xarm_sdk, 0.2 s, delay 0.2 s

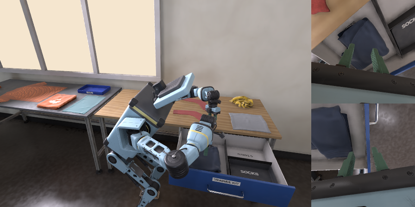R 479 -154 302, 2 3 -100, 19 -98 -3, 41. L 513 218 294, 8 -9 -99, 69 -72 12, 41. Base. Camera 463 -1032 1031, -28 85 -44, 96 30 -3
right.set_servo_cartesian([478.9, -154.0, 301.6, -178.5, -1.3, 10.9])
right.set_gripper_position(318)
left.set_servo_cartesian([513.1, 218.2, 294.1, 173.0, 0.2, 43.6])
left.set_gripper_position(317)
base.move(0.0, 0.0, 0.0)

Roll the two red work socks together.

right.set_servo_cartesian([465.4, -170.9, 312.1, -179.7, 0.1, 2.8])
left.set_servo_cartesian([503.3, 222.1, 305.5, 172.6, -1.0, 38.9])
base.move(0.0, 0.1, 0.0)
